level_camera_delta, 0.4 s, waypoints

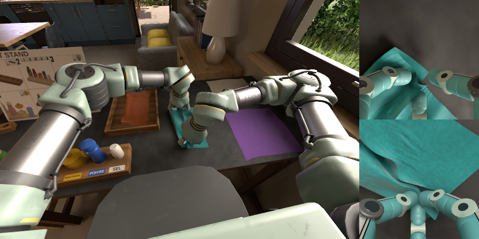R 29 459 293, -21 96 19, 12 22 -97, 2, tips 0 -10 147, 8 3 146, -8 3 146. L -6 466 500, -4 93 37, -2 -37 93, 23, tips 0 20 146, 16 -10 145, -17 -10 145. Base. Head -10 48. Camera 484, 0 75 66, 100 0 0

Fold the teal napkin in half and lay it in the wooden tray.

R500500500500500500498t500501500i496500498m504499498 L497500498500500500505t500501500i503498502m498497501 B500500500 E500500
